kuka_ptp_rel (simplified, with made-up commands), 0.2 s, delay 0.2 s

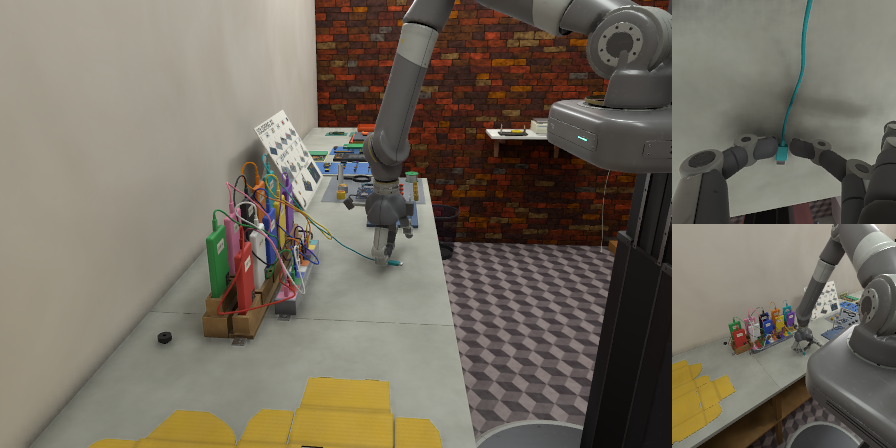R joints 46 62 20 112 112 -26 -27, 455 -227 815, -2 -6 -100, -34 -94 7, 13, tips 0 -19 158, 30 125 157, 0 17 160, -30 125 157. Torso joints 925. Base. Camera 583 951 1338, 0 -94 -34, -100 1 -1

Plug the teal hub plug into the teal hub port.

PTP_REL {A1 -0.20, A2 0.47, A3 -0.13, A4 -0.42, A5 -0.16, A6 0.06, A7 0.14}
